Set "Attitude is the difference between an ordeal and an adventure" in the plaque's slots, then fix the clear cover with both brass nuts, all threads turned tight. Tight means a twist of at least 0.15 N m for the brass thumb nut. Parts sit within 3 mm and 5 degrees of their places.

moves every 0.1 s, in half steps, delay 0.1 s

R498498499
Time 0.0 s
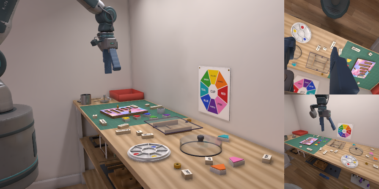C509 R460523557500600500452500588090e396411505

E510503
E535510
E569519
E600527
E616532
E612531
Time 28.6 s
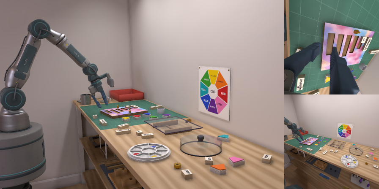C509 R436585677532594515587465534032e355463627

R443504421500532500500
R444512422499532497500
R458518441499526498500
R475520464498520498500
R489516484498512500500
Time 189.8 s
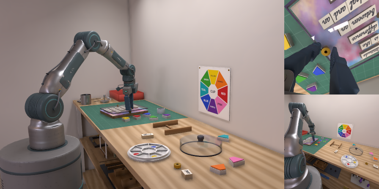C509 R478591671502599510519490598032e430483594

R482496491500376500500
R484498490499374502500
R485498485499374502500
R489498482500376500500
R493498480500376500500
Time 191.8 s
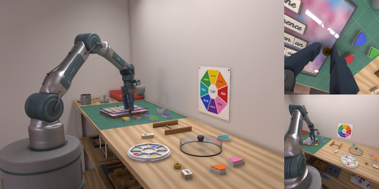C509 R479591665507599492569490428032e430486597

hold
R499496499
hold
R497496497500508500500
R494496494500550500500
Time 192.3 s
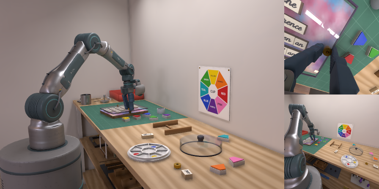C509 R479591665507599493569490428024e429485597

R490498493500594500500
R486498495502618501500
R485498495502624501500
R486498499500626500500
R486498502500624500500
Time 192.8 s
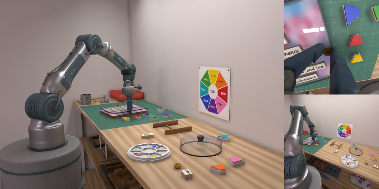C509 R476591664499600490489490401023e431487597

R487498505500624502500
R488498508501624502500
R492498509501624502500
R494498511500624500500
R496498512500624500500
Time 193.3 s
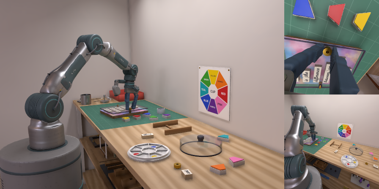C509 R474591666490599496407489466023e432487597

R499498512502624501500
R502498512502624500500
R504498509502624500500
R508498508502626499500
R509498506502626499500
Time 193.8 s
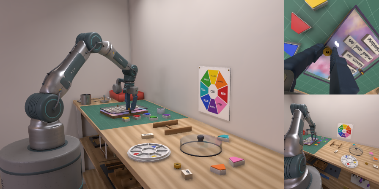C509 R474592669492599506420490559023e432485595

R510498504502624501500
R511498501502624501500
R511498497502624501500
R512498495502624500500
R511498492500624500500
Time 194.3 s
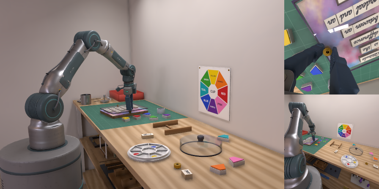C509 R478592670503599510528490595023e430483593

R509498490500624500500
R506498488502624499500
R505498486501626499500
R502498485500626500500
R498498485500616500500
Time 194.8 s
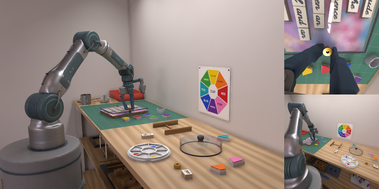C509 R480592668510599502598490517023e429483594

R499498490500576500500
hold
hold
hold
R499498498499500498510
R499498498499500498509
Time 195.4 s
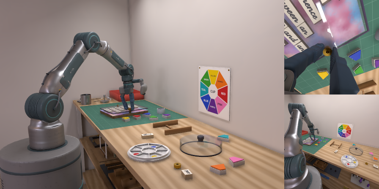C509 R480592666510599498596490473023e429484596

R498498499500500500500
hold
R500496500500474500500
R504496507500428500500
R502496512500392500500
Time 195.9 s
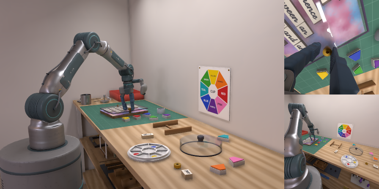C509 R480592667510599498597489479032e429484596

R499498514500378500500
R494498511500376500500
R491496511500376500500
R487496508500376500500
R484496506500376500500
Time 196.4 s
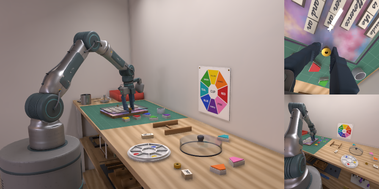C509 R479592670507599507568490573032e429483594

R482496501501378502500
R483496499501378502500
R483498493500376500500
R483498492500376500500
R483498488500378500500
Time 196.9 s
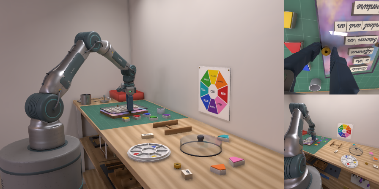C509 R476592671498599510478490597032e431484594

R488498485500378500500
R491498483500376500500
R497498481498376501500
R500498483498404501500
R503496492500450500500
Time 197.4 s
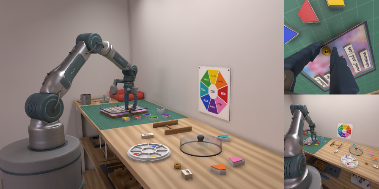C509 R473592668490599503404490524032e432486596

R502496496500486500468
hold
hold
hold
R500496500500526500500
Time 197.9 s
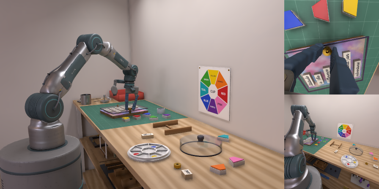C509 R473592667489599499401489492025e432487596

R501496506500572500500
R504496508502610500500
R505496509502622500500
R507496508502624499500
R509496506500624500500
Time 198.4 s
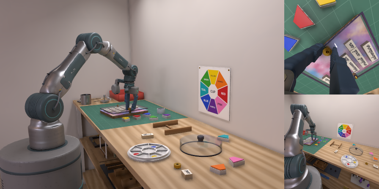C509 R474592669491599506416490554025e432485595

R511496503501624501500
R512496500502624501500
R510496497502606501500
R506496497500574500500
R504496496500550500500
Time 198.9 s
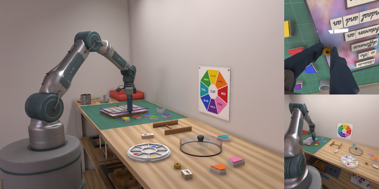C509 R477592671500599510506490599025e430483593

R501496496502542500500
R501496496502542500500
R501496496500540500500
R500498496500540500500
R502498495500540500500
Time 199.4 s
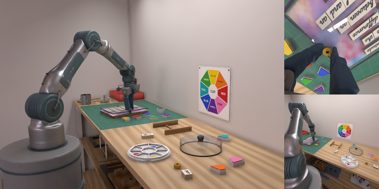C509 R478592670504599509545490589025e430483593

R501498495502540499500
R501498494500538500500
R501498494500534500500
R500500497500530500500
R500500497501526499500
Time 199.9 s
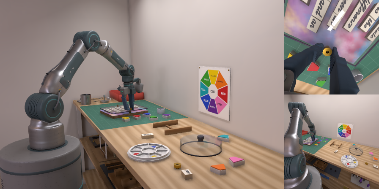C509 R479592669507599507572490568025e429483594

R500500497501524498500
R501500496500522500500
R501500496500522500500
R501500496500524500500
R500500496501524498500
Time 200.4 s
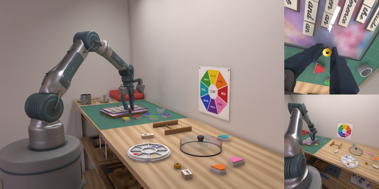C509 R479592669509599505584490553024e429483594

R500500496500524500500
R500500496500522500500
R500500496500522500500
R500500494501524498500
R500500494501524498500
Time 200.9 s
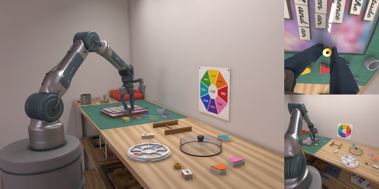C509 R480592668510599503594490532023e429483595

R500500494500522500500
R499500496500522500500
R499500494500524500500
R501498494500524500500
R501498494500522500500
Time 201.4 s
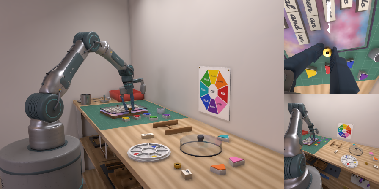C509 R480592668510599501599490511023e429484595

R500498494500522498500
R500498494500524498500
R500498494500524500500
R500498494502524500500
R499498494502524500500
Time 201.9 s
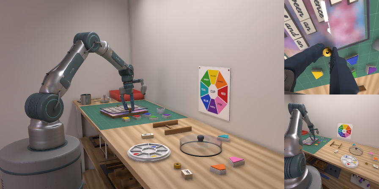C509 R480592667510599499599490490023e429484596

R499498494500524498500
R499498496500518498500
hold
R500498498500502500500
hold
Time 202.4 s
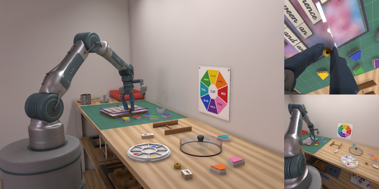C509 R480592667510599498596490473023e429484596

hold
R499498498500500500510
R499498498500500500509
hold
hold
hold
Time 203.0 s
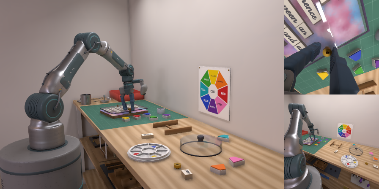C509 R480592667510599497596490473032e429485596

hold
R500496500500480500500
R505496503500444500500
R506494507500416500500
R501496510500406500500
R497496512502404500500
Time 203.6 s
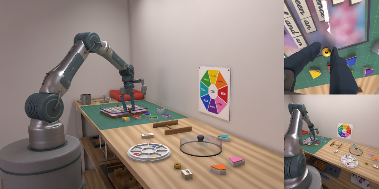C509 R481592667510599500599490498032e429484595

R493496511502404500500
R492496508501406498500
R488496504501406498500
R489496500500426500500
R495496496500460500500
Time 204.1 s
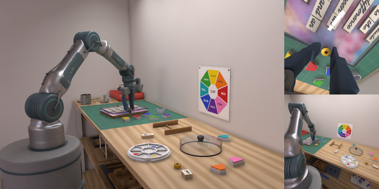C509 R479592671507599508561489578032e429483594

R497498495500488500468
R498498496
hold
hold
hold
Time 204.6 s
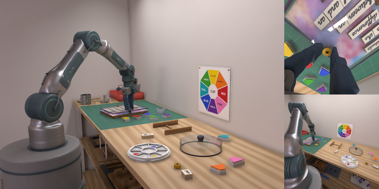C509 R478592670505599509546489588027e429483594

hold
R499498498500506500500
R501498497501514502500
R501500497501522502500
R501500497500524500500
R502500496499524498500
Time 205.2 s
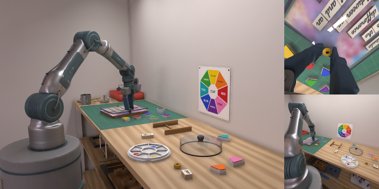C509 R479592670505599509552490585025e430483594

R501500497500524500500
R500500497502524499500
R502500496502524499500
R502500496501524499500
R501500496500524500500
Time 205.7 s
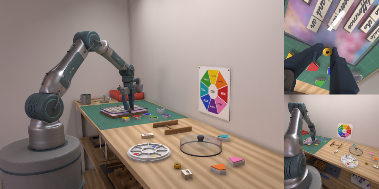C509 R479592670507599507570490570025e429483594

R501500496500524500500
R501500496501524498500
R501500496501524498500
R501500496501524498500
R501500496501524498500
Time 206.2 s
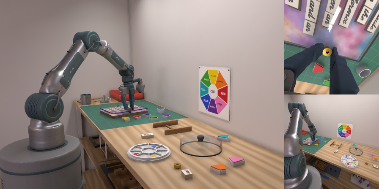C509 R480592669509599506583490554025e429483594

R500500496500524500500
R500500496500524500500
R500500496501524498500
R500498496501524498500
R500498496501524498500
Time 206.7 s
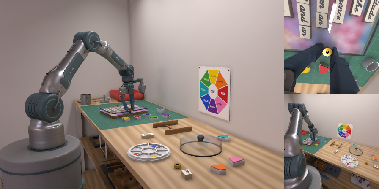C509 R480592669509600504592490537025e429483595

R499498496500524500500
R499498496500524500500
R499498496500524498500
R499498496500524498500
R499498496500522500500
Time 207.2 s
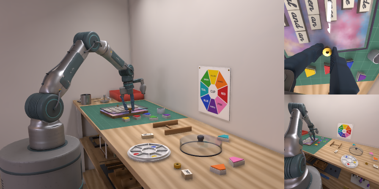C509 R480592668510599501598490515024e429484595

R498498496500522500500
R500498496500524500500
R500498496502524500500
R500498496502524500500
R500498496500524498500
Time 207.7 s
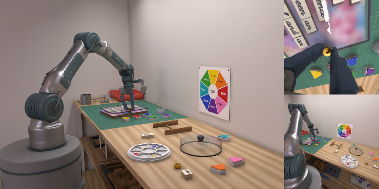C509 R480592667510599499599490494025e429484596

R500498496500524498500
R499498496500524500500
R500498498500518500500
R500498498
hold
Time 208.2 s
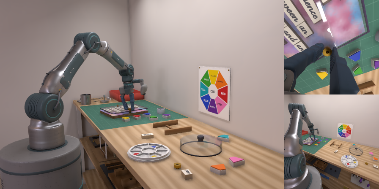C509 R480592666510599497596490475024e429485596

hold
R499498498502500499510
R499498498502500499508
hold
hold
hold
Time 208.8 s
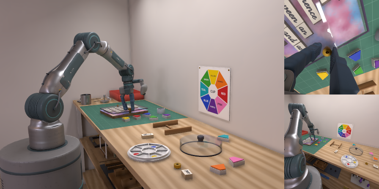C509 R480592667510599498596490474032e429484596

hold
R500496500500480500500
R503496505500444500500
R506494509500418500500
R503494510500408500500
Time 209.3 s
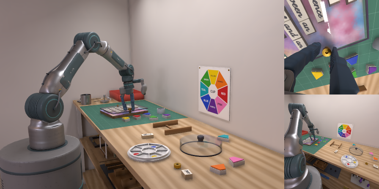C509 R481592668510599500599490498032e429484596

R497496510500406500500
R494498509500404500500
R491498507500404500500
R488496504500406500500
R489496500501426499500
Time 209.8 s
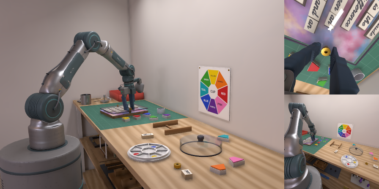C509 R480592670507600507573490567032e430484595

R493496498502460499500
R498496497501488502468
hold
R498498496500502500500
hold
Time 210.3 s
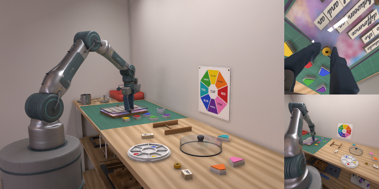C509 R479592670505599509547490588032e430483594

hold
hold
R499496498500504500500
R501498497500514500500
R501498497500522500500
R501500497500524500500
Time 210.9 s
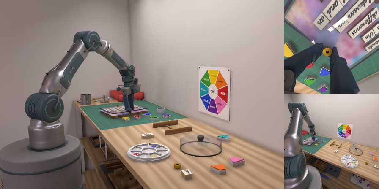C509 R479592670506599509550489586025e429483594

R501500497500524500500
R501500497500524500500
R500498497500524500500
R500498497501524502500
R500498497503524500500
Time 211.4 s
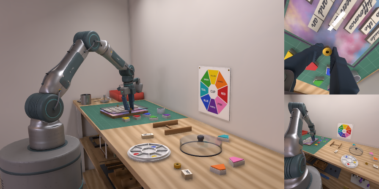C509 R479592670507599507566490575025e429483594

R500498497501524499500
R500498497500524500500
R500498497500524500500
R500498497501524498500
R500498497501524498500
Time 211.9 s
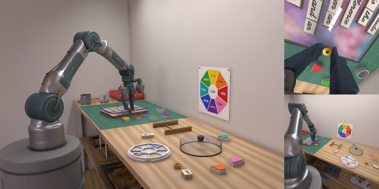C509 R480592669508599506581490558025e429483594

R499498497501524498500
R499498497502524501500
R499498497502524501500
R499498497501526498500
R499498497501526498500
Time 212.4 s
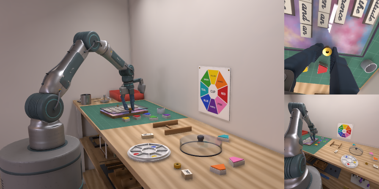C509 R480592669509599504590490542025e429483595

R499498497501524498500
R499498497502524501500
R499498498500524500500
R500498498500524500500
R500498498500524498500
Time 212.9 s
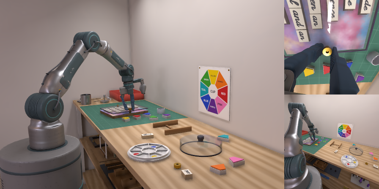C509 R480592668510599502598490519025e429484595

R500498498502524498500
R498498498502524498500
R498498498502524500500
R500498498500524500500
R500498498500524500500
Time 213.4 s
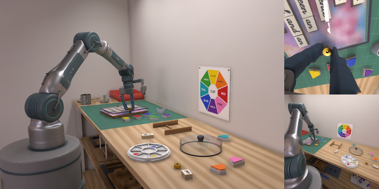C509 R480592667510599500599490501025e429484595

R500498498500524498500
R500498498502524498500
R500498498502524500500
R500498498502520500500
hold
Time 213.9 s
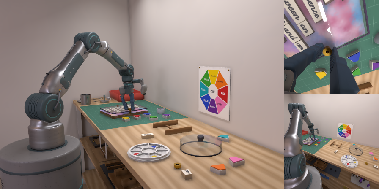C509 R480592666510599498597490480025e429485596

hold
hold
R499496498500500500500
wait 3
R499496498500500500510
R499496498500500500507
hold
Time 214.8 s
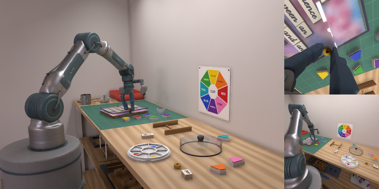C509 R480592666510599497596490474026e429485596

hold
R500498500502484499500
R503498505502444499500
R505496511500406498500
R503496514500390498500
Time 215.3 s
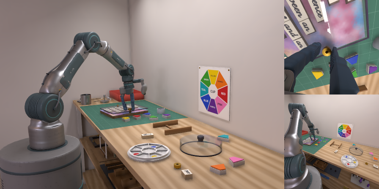C509 R481592667510599500599490498032e429484596

R497496512500388500500
R493498510500388500500
R489498508500386500500
R486496507500386500500
R485496504500388500500
